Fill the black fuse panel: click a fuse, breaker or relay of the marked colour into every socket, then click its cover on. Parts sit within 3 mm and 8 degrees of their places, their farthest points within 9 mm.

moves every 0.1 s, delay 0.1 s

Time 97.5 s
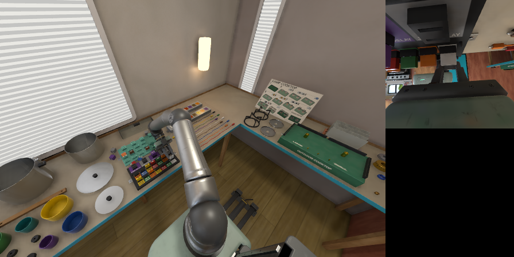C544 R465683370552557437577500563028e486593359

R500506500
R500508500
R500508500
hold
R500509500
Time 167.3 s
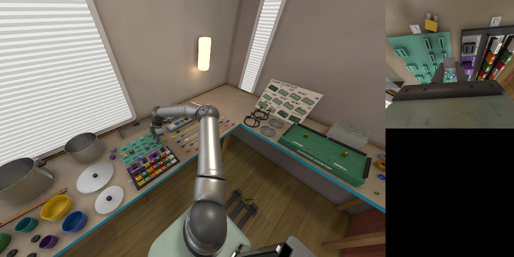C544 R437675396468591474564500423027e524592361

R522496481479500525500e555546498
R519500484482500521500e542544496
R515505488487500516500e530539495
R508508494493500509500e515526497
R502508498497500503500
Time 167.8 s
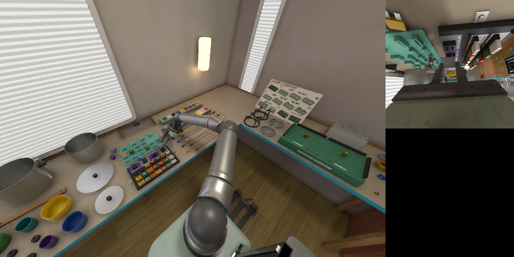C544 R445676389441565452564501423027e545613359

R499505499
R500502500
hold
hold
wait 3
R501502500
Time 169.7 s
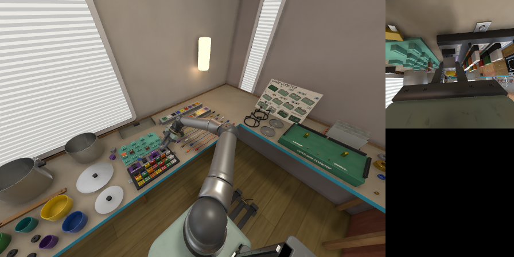C544 R445680389440563451564501423027e544616360

R500514499
R500515499
R500515499
hold
hold
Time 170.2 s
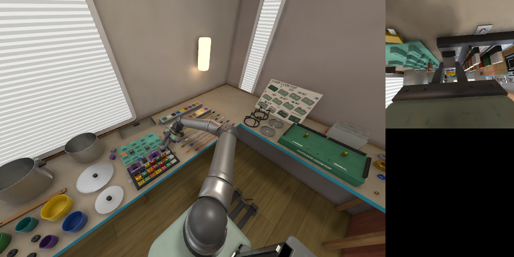C544 R445681389439562451564501423027e544617360

R500507499
R500502499501500497510
R500501499
hold
hold
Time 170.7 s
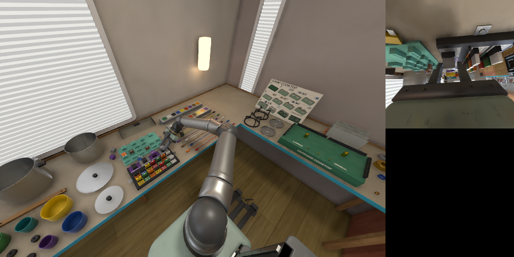C544 R446682388441564451564500423037e544616359

hold
hold
R500490500e501497500
R500482501501499500500e502492499
R500485505509492501500e496488501
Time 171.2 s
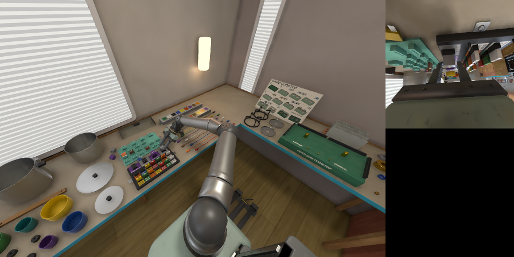C544 R446678389441565451564500423037e544614359

R499492509517485501503e491486502
R499496512522478501500e485488504
R500498514525473501500e483488504
R499500515525471500500e481487504
R499500515524470499500e480488504
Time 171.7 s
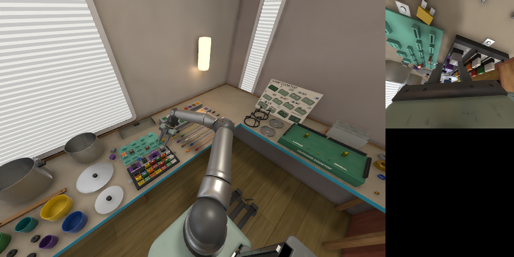C544 R445675395460582460589526463040e536607361

R499500516522468498500e479489503
R500501516520467497500e476490504
R499500515518466496500e476490503
R500500514516465494500e476492502
R500501514514464493500e474493502
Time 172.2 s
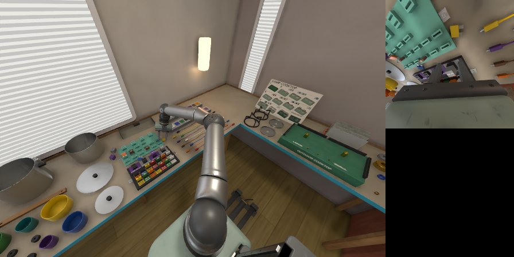C544 R445675404486596476591521534040e523602363

R499502515512464492500e473494501
R499504514510464491500e472496501
R500505512508464489500e473498500
R500506512506464488500e472500500
R499506512504463487500e471500499
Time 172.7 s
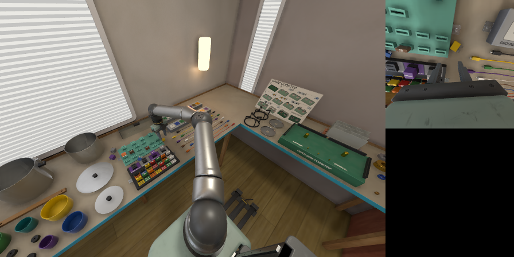C544 R445677411515599494548498588040e508600364

R500508512502464485500e470502498
R500508511500465484500e471506498
R499509510498467484500e472507497
R499509509497471484500e474508496
R500508506496478487500
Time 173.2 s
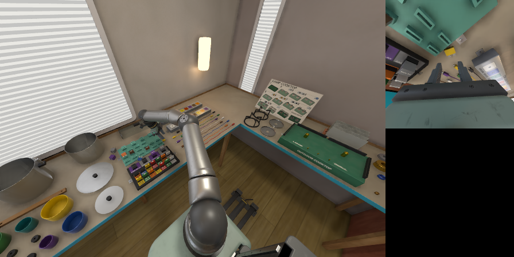C544 R445682417542590512484495599040e492604362

R500505504497485491500
R500502502499492495500
hold
hold
hold
hold
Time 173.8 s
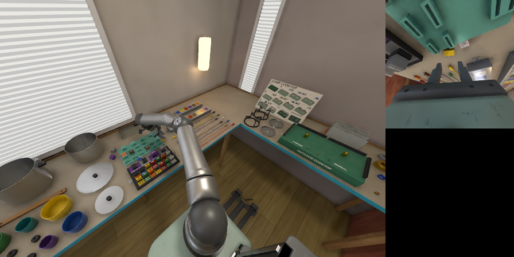C544 R445684418548586515470500595040e488605362

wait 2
R498510500500500500492
R497520499
R497521499
R499515500
R500508500
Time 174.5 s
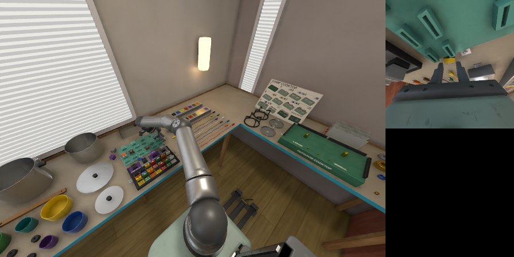C544 R444691418548586515470500595032e486609362

hold
hold
R500500500500499500469
hold
hold
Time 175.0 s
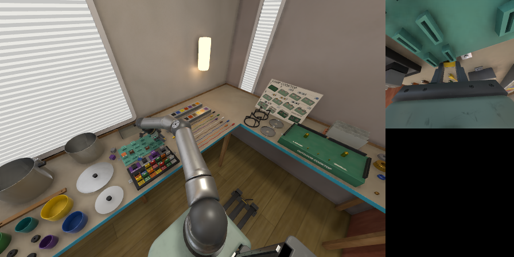C544 R444692418548586516469500595028e486610362

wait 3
R500495500
R499488499501501502500e508493501
R494477494506506508500e520481502
R489468489511513516500e529468502
R482465482515518523500e538464500
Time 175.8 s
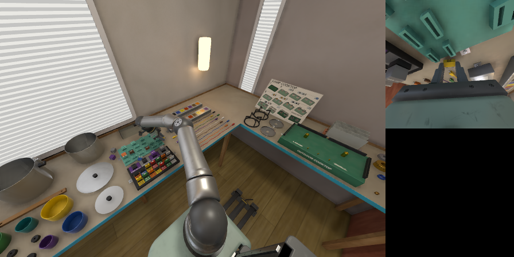C544 R442685416541589519476491597028e494601362

R477470476516522529500
R472479472514524532500
R468488469512524533500e531484497
R466496467510523534500e526494499
R465500465508523536500e521501500
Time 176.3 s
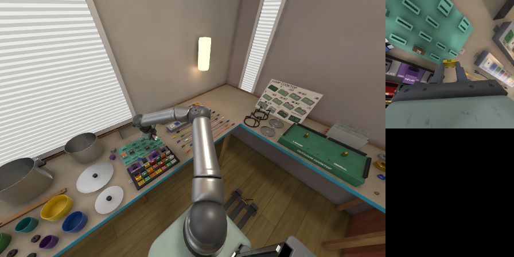C544 R427673402500593536531466589028e512589361

R465505465505523537500e517513503
R467510467502521535500e513528507
R474516474500516530500e508537508
R481520482499511523500e505540507
R490517491499506512500e504532505
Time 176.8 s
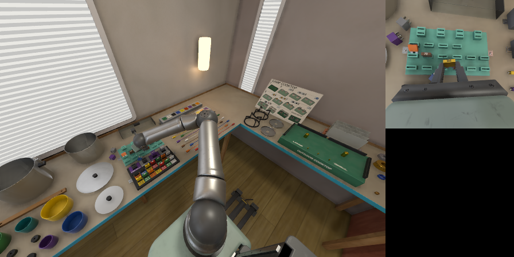C544 R410678385461578549574495567028e518603364

R497511497500502504500e501515502
R500506500
hold
hold
hold
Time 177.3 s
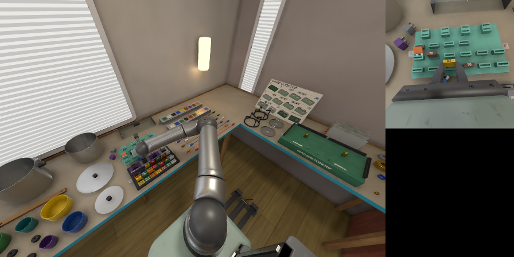C544 R409682383458575550577500564028e518608364

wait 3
R499502501
R499503501
R500504500
R500504500
R500505500
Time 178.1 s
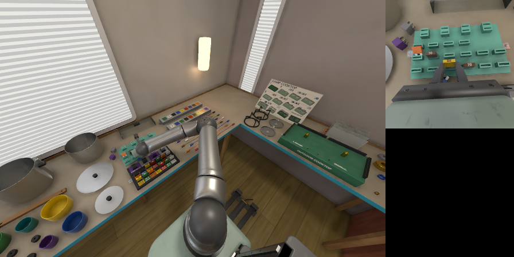C544 R409684384458575550577500564028e518609365

R501505499
R501503499
hold
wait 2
R500501499
R500502499500500500511
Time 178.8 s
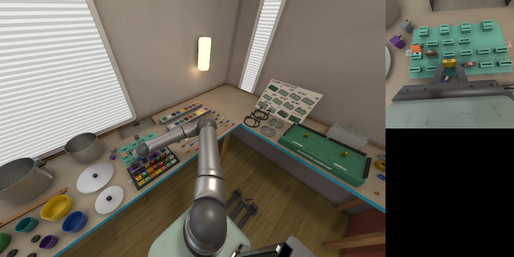C544 R409685384458575551577500564028e518610365

hold
hold
hold
hold
hold
R500492500
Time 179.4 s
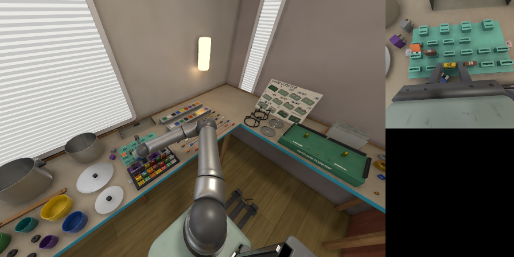C544 R409686383458575550577500564039e518610365

R500485500500499498500
R500486500500493492500
R500492500501486486500e489471496
R500497500501479481500e485470495
R500499500500473477500e482472494
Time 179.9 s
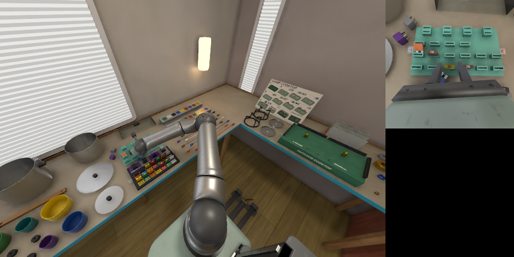C544 R409680383462581545565489575039e514597363

R500500500499470476500
R500501500498469478500e481487496
R500501500497468480500e485498499
R500501499495467480500e485507501
R500501499494466482500
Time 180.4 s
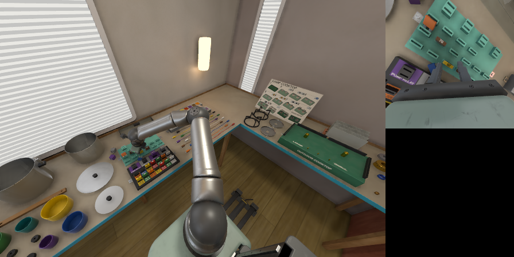C544 R409680383479595524505476597039e504592362

R500501499493466484500e484514502
R500501500493468486500
R500501500493471489481
R500500500493477492500
R500500500495484495500
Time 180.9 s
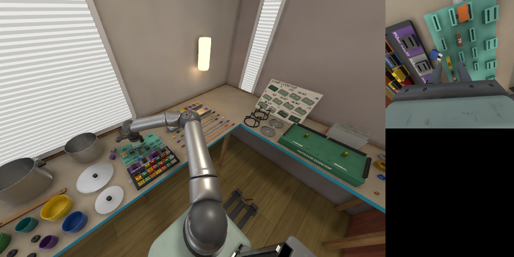C544 R409681383497600504445495584022e495598362

R500501500498491498500
hold
hold
hold
hold
R500506500e499508502
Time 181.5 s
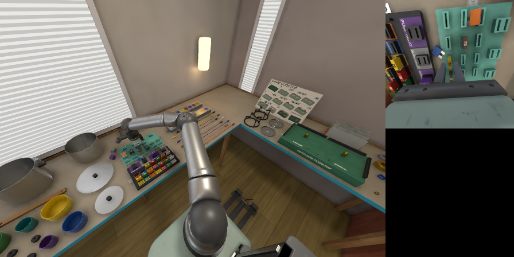C544 R409681383500600500436500577020e494599362

R500512500500501499500
R501512501
R500509500
hold
hold
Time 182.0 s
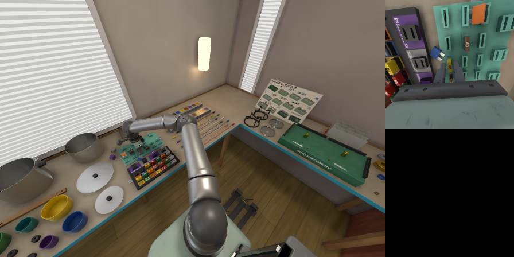C544 R409686383501600500437500577020e493603362

R500500500500500500481
hold
hold
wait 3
R500493500
R501486499
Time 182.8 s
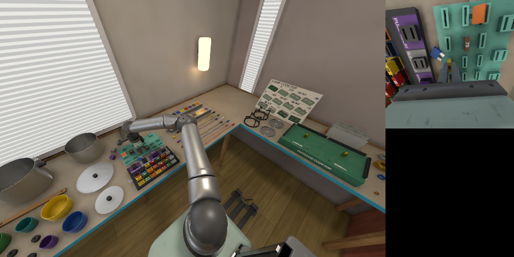C544 R409686383501600500437500577008e493602362

R508478493
R516474485
R526476476e532479499
R535482468e539480498
R540490465e540480496
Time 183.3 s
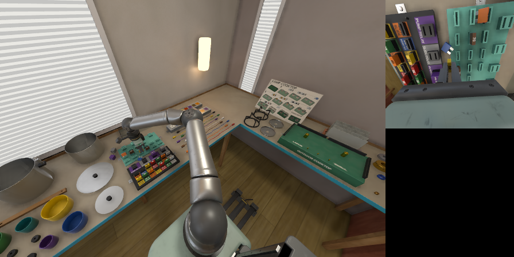C544 R418674375500600501437500577008e507591361

R541496462e539482494
R540501462e536485493
R538504465e533487493
R530510472e524494495
R521515480
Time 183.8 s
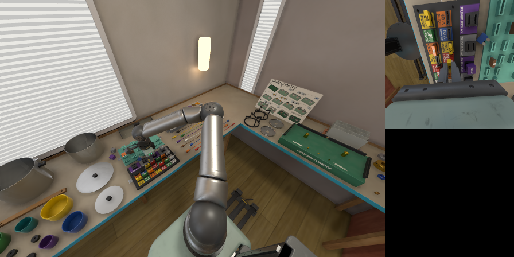C544 R439673355500600501437500577008e525583358

R511514490
R503510497
R500506500
hold
hold
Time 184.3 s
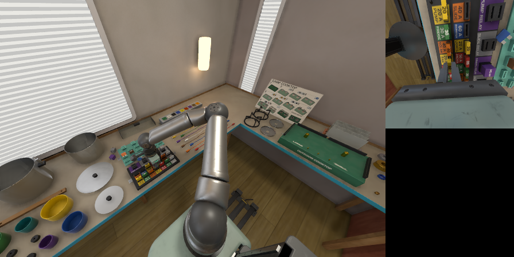C544 R443678351501600500437500577008e526584358

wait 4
R500501500
R500503500
R500504500
R500504500
R500505500
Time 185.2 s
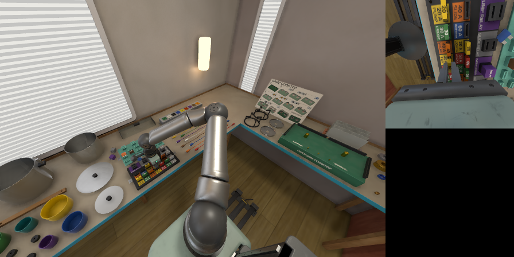C544 R443680351501600500437500577008e526585358

R500505500
R500503500
hold
hold
R500504500
R500507500
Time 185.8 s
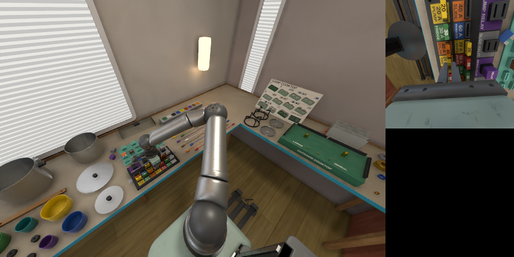C544 R443681351501600500437500577008e525586359

R500508500
R500508500e499507503
R500508500e499507503
R500508500500500500500e499506502
hold
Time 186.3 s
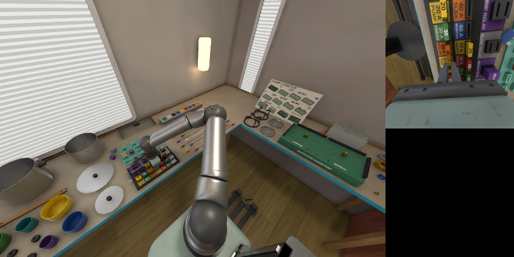C544 R443684352500600500436500577008e525588360

hold
hold
R500504500
R500501500501500500510
R500500500
hold
